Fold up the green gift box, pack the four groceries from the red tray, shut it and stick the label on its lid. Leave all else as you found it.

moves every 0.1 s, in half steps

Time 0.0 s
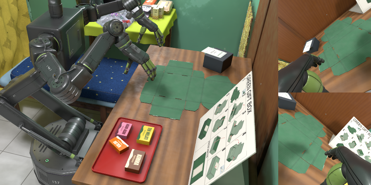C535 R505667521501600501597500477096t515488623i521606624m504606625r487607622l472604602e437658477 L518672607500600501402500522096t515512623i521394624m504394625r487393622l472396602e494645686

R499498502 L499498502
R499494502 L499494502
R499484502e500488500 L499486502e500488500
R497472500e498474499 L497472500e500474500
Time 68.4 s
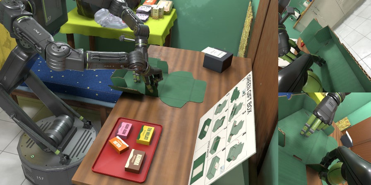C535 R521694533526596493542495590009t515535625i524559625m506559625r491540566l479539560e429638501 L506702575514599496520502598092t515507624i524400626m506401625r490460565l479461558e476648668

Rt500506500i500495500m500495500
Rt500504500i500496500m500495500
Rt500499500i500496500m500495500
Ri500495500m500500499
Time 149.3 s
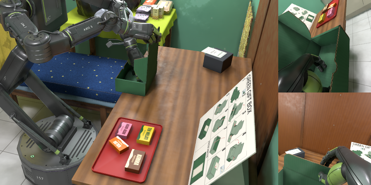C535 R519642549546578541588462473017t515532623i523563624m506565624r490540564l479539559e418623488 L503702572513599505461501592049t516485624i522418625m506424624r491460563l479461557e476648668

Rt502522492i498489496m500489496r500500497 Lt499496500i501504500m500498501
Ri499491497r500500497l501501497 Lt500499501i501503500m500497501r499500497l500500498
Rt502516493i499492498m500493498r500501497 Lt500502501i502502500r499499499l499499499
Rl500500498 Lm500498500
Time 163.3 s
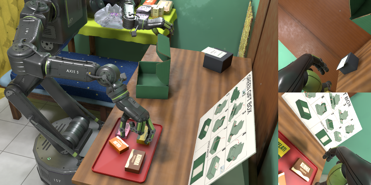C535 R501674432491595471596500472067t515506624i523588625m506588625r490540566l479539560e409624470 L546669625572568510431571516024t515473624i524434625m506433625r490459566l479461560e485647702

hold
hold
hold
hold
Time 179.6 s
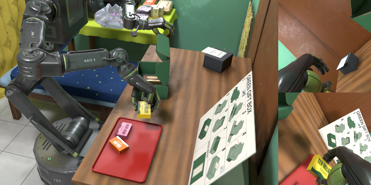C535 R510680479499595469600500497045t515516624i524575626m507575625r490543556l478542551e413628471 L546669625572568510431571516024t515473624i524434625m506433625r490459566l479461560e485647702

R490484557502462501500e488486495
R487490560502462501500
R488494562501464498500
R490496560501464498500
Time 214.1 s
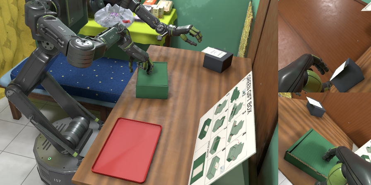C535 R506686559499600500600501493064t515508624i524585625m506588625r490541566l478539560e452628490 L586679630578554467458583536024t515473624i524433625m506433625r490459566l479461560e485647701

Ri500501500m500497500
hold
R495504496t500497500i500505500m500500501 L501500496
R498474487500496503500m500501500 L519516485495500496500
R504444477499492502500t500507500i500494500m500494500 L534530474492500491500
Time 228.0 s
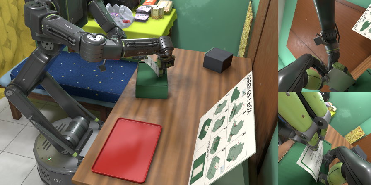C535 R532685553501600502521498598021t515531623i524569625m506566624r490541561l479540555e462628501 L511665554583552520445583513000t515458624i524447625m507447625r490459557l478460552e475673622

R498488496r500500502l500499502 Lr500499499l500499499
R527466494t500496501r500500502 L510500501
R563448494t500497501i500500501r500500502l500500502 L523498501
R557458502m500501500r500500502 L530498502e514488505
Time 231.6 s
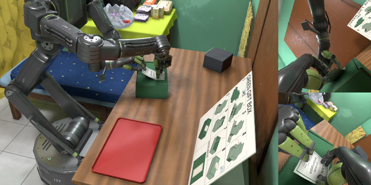C535 R528685553501600500521499598030t515524624i524569625m506569625r490541566l478539559e460628498 L510680555582555516443582508000t515458624i524446625m507447625r490458556l478458551e470678625

Rt499500500 L502498501t501492498i499504499m499504499r500499500
Lt500497499i500501499m500501499
Rt499501500 Lt500501500i500499500m500499500r500501500
Lt500503500i500497500m500497500r500501500
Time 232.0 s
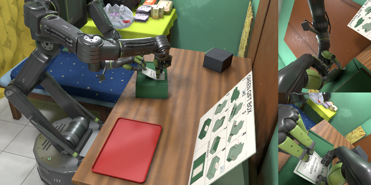C535 R528685553501600500521499598030t515524624i523569625m506569625r490541566l478539559e460628498 L510680555582555516443582508000t515459624i524446625m507447625r490457556l478458551e470678625

Rt500503499i500500501 Lt500505500i500495500m500495500
Rt500508499i500498500m500498500r500500498l501500499 Lt500508500i500494500m500493500r500501504l500501504
Rt501512498i500496499m500496499r500500497l501500497 Lt499508499i500496500m500495500l500501503
Lt499507499r500501507l501502506
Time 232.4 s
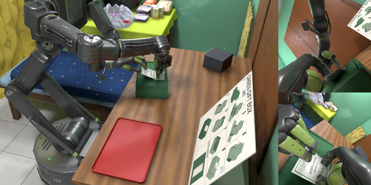C535 R528685553501600501521499598029t516524624i524569625m506568624r490541564l479539558e460628498 L510680555582555516443582508012t516467624i524440625m507440625r490459559l478459553e470678625

Rr500500497 Ll500501503
R496534499t500509498r500500497l500500498 Lr500500504l500500503
Rt500508499l501500498 L500498500t499501500l500500502
Rt500507499i499497500m500501500r500500497l501501498 Lt499500500r500500502
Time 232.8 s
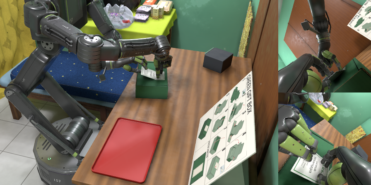C535 R528685552501600500521499598024t516527623i524568624m506565624r491540561l479539555e460628498 L510680555582555516443582508016t515470624i524439625m507439625r490459564l478460557e470678625

Rl500501498 Ll501501502
Rt499504500m500501501r499500497l500500498 L496498502t500495499i499502499m500502499r499500500l501500501
Rt500503500i500499501m500501501r499501498l500501498 L493498502t501490498i499504499m499504499r500500497l501500498
Rt500502500l500501499 L487498502t501489498i499504499m499505499r500500497e501498496
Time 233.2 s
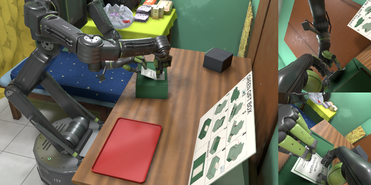C535 R528685552501600501521499598024t516528623i523568624m506566624r490541558l479540553e460628498 L510680555582555516443582508011t516467623i523441624m506441624r490459565l479461558e470678625

Rt499501500m500502501r500501501l500500501 L483496501t500492498i499504499m500504499r500500497
Rt499500501i500500501r500500502l500499502 L479494500t498504501i501496501m500496501r500500502l500500502
Ri500501501r500500503l500499503 L472494499t498506502r500500502l500500502
Rt499500501m500503501r500500503 L463494500t496506501e476512495
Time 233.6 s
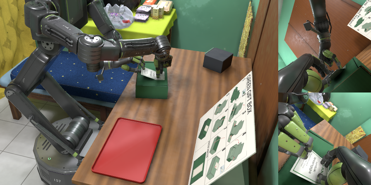C535 R529685553501600501521499598024t516527624i524567625m506566624r490541560l478540554e460628498 L507680555582555516443582508011t516467624i524440625m506441625r490460564l479461558e469678625

Rt499499500r500500503l501500502 L465496501t498502501r500500502l500500501e467518498
Rl501500502 L483498504t500500499e479512500
Ri500501500r500500502 L497500503
Rl500499502
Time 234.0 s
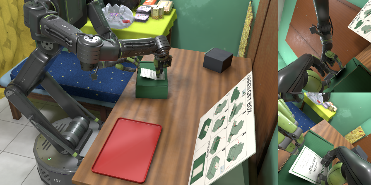C535 R528685553501600501521499598025t516527623i523567625m506567624r490541563l479540557e460628498 L501679555582555516443582508014t515468624i524439625m506439625r490460566l479461559e465681624

hold
Rt499500501
Rt500503500i500500501m500500501l500500499
Rt500504500i500499500m500499500r500500498l501501498 L506502500
Rt500503500r500500497 L508502499
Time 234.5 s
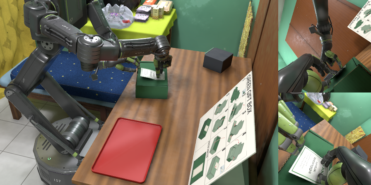C535 R528685553501600501521499598025t516527624i523567625m506567624r490541562l479540557e460628498 L502680555582555516443582508014t515468624i524439625m506439625r490460566l479461559e465681624

Rt500502500i500500501m500500501l501501498
Rt499500501m500501501
Ri500501501
Rt499499500r500500501l500500501
R497522497m500502500r500500502 L501494514502504504500t500508500i500492500m500492500
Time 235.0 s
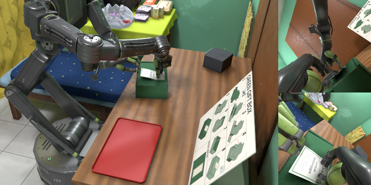C535 R528685552501600501521499598024t516528624i523567625m506566624r490541561l479540555e460628498 L502680555582555516443582508014t515468624i524439625m506439625r490460566l479461559e465681624

R497492500l500499502 L500482548502512513500
R487470502m500502501r500500502e495478488 L504472578503518518500t500509500i500490500m500490500e512524590
R464470508t500497501i500501500m500502501r500499503l500499503e480476472 L507468589502518515500t500517500i500483500m500483500e487532600
R448496508l500500502 L510468591501512511500t500527500i500473500m500473500e477528596
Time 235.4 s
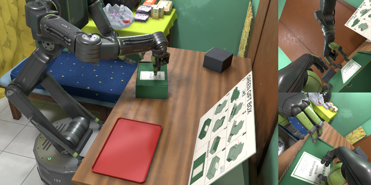C535 R524682553500600500520500598029t515525624i523569625m506569625r490540564l479539558e458625495 L504675571576565508435574518046t515483624i524422625m506422625r490460566l479461559e466685641

R463528502r500500502l500500502 L517470592500508506500t500533499i499471500m500467500e495512591
R486540498 L529472592502504504500e503502591
R500526500 L537476588500502506500e493498584
R500510500t500501500 L543478588500502506500i500495499e498490584
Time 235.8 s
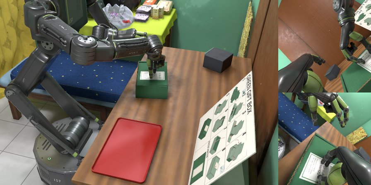C535 R521685553501600500521500598030t515524624i523568625m506568625r490540566l478539560e455627493 L510669591573569505432570520096t515512623i523397625m506394625r490460566l479461559e465687661

R500490500 L548480585500500506500e513480583
R487476502i501501500 L553480579500498506500e519472575
R452476506 L555478577500496506500e519466575
R432496504 L542482564499496504500e514468563
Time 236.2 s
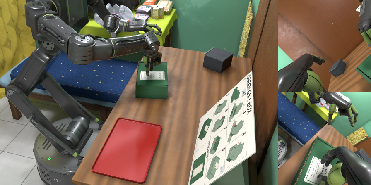C535 R514683554500600500520500598030t515525625i524569625m506569625r490540566l478539560e452625490 L522666608569572506429567520096t515512623i523395625m506394625r490460566l479461559e468681678

R455524500 L521488534e506482532
R483536498
R497524497
R500508497
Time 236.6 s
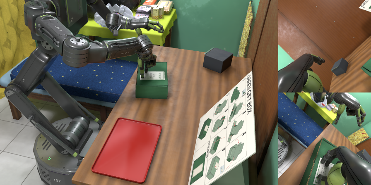C535 R511686554501600500521500598029t515525624i524569625m506569625r490540566l478539560e449626487 L524665611569572506428567519096t515512623i523395625m506394625r490460566l479461559e469679683

R498488499i499500501 L500500500
R500474500
R499474502
hold
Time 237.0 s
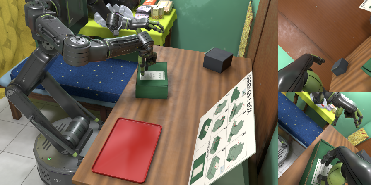C535 R511682554500600500520500598030t515525624i523569626m506570625r490540566l478539560e449625487 L524665610569572506428567519096t515512623i523395625m506394625r490460566l479461559e469679683

Ri500500499
R500498500
hold
hold
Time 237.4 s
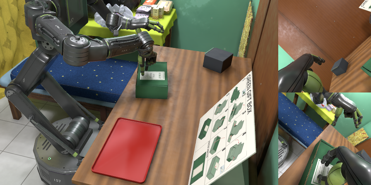C535 R511682554500600500521500598030t515525624i523569625m506570625r490540566l478539560e449625487 L524665610569572506428567519096t515512623i523395625m506394625r490460566l479461559e469679682

R500498500 L496498499
L494498500
R498498499
hold
hold
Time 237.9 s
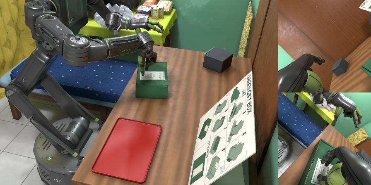C535 R511682553500600500520500598030t515525624i523569625m506570625r490540566l478539560e449625487 L523665610569572506428567519096t515512623i523395625m506394625r490460566l479461559e469679682

hold
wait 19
R493474475503506497500t500495500i500505500m500505500
R485450447505514494500t500494500i500506500m500506500
R481450430506522490500t500482500i500517500m500517500
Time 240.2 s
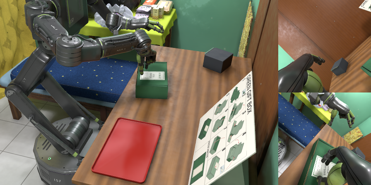C535 R509676546503600502527497596040t515520625i523574625m506575625r490540566l478539560e443623483 L524665610569572506428567519096t515512623i523395625m506394625r490460566l479461559e469679682

R479464423508526488500t500473500i500526500m500526500e417486452
R481472422509530487500t500472499i500526500m500529500e415488457
R481474425509530487500t500480498e414494465
R481474425509530487500i500507499e412496470
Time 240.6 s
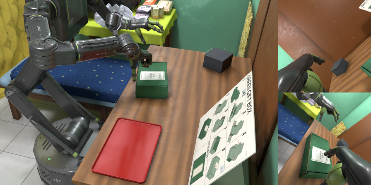C535 R505670529515599506547487587096t515490624i524603625m506605626r490540566l478539560e425620473 L523665610569572506428567519096t515512623i523395625m506394625r490460566l479461559e469679682

R479474423510532485500i500503499e413494477
R481474425509532487500 L499498502
R483476429508528488500
R489484458507516492500i500501500
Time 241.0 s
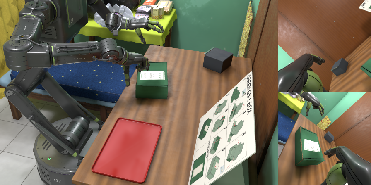C535 R502665514525596508562477575096t515488623i524605624m506606626r490540566l478539560e406619469 L523665610569572506428567519096t515512623i523395625m506394625r490460566l479461559e469679682

R496494489503506497500
hold
hold
R497498503
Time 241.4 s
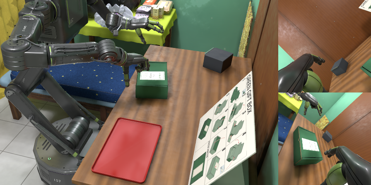C535 R502665512527596509564475573096t515488623i524606624m506606626r490540566l478539560e404619469 L523665610569572506428567519096t515512623i523395625m506394625r490460566l479461559e469679682

hold
hold
hold
hold
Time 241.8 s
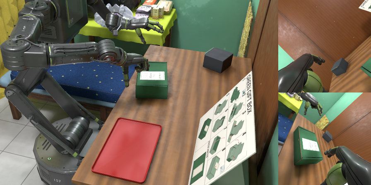C535 R502665512527596509564475573096t515488623i524606624m506606626r490540566l478539560e404619469 L523665610569572506428567519096t515512623i523395625m506394625r490460566l479461559e469679682

hold
hold
hold
hold
